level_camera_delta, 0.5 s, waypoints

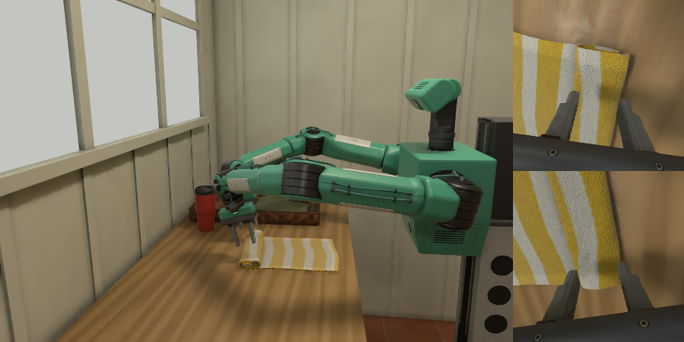R -36 507 1441, 25 97 -4, -96 25 11, 44. L -44 509 1277, 25 97 -3, -96 25 12, 44. Base. Camera 585, 0 21 98, 100 1 0

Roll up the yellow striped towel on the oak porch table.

R495553500500500495500 L495551500500500496500 B500500500
